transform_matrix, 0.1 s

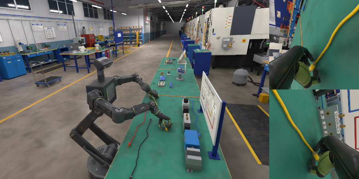R 631 -203 2, 16 -50 -85, 95 31 -1, 14, tips 17 26 107, 17 67 108, 6 43 75, -10 40 66, -21 39 60. L 460 351 3, -14 48 -87, -96 -27 0, 14, tips 17 -26 107, 17 -67 108, 6 -43 74, -10 -40 66, -21 -39 60. Base. Camera 680 -1241 743, -25 90 -36, 97 25 -5
right matrix: -0.268 0.950 0.159 0.631 0.806 0.311 -0.504 -0.203 -0.528 -0.007 -0.849 0.002; gripper: 0.014; thumb: 0.017 0.026 0.107; index: 0.017 0.067 0.108; middle: 0.006 0.043 0.075; ring: -0.010 0.040 0.066; little: -0.021 0.039 0.060
left matrix: 0.234 -0.963 -0.137 0.460 -0.833 -0.271 0.483 0.351 -0.502 0.001 -0.865 0.003; gripper: 0.014; thumb: 0.017 -0.026 0.107; index: 0.017 -0.067 0.108; middle: 0.006 -0.043 0.074; ring: -0.010 -0.040 0.066; little: -0.021 -0.039 0.060
base: 0.000 0.000 0.000

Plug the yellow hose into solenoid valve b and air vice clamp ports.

right matrix: -0.267 0.950 0.160 0.631 0.806 0.312 -0.503 -0.203 -0.528 -0.006 -0.849 0.000; middle: 0.006 0.044 0.074; ring: -0.010 0.041 0.066
left matrix: 0.234 -0.962 -0.137 0.460 -0.833 -0.271 0.482 0.351 -0.501 0.001 -0.866 0.000
